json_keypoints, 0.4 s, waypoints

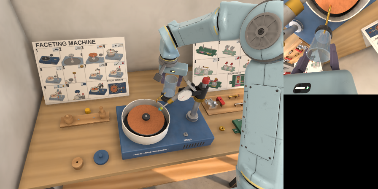R 128 -493 217, 0 -1 -100, 91 -41 0, 53. Base. Camera 344 29 690, -16 -69 -71, -98 19 4
{"arm": {"points": [127.6, -492.0, 336.7, 94.3, -478.1, 216.6, 160.7, -508.1, 216.8]}, "base": [0.0, 0.0, 0.000]}

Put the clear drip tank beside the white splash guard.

{"arm": {"points": [128.7, -492.7, 328.3, 99.2, -480.3, 208.3, 157.3, -506.9, 208.3]}, "base": [-0.6, 0.0, 0.000]}
